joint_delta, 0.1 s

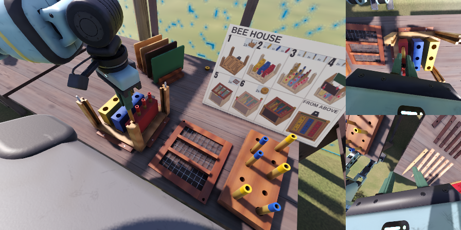R joints 152 65 -98 105 -70 108 -2, 440 -368 302, 0 0 -100, 70 -72 0, 48. L joints 122 67 -81 131 100 -99 51, 378 285 174, 0 1 -100, 24 97 1, 11. Torso joints 385. Base. Head 29 52. Camera 189 36 481, 55 30 -78, 48 -88 0

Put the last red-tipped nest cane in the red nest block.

L492502496502490507499496 B500500500
